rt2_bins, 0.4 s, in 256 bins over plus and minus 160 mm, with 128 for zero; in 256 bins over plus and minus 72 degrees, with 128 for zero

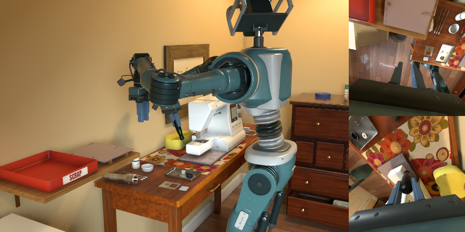R 507 -184 947, -27 -18 -95, 93 -31 -21, 25. L 357 328 1098, 0 0 -100, -1 -100 0, 23. Base. Camera -393 1389 1382, 49 -85 -21, -87 -50 -2

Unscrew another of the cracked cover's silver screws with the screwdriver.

0 128 128 125 123 124 107 254 128 128 128 128 128 128 201 128 128 128
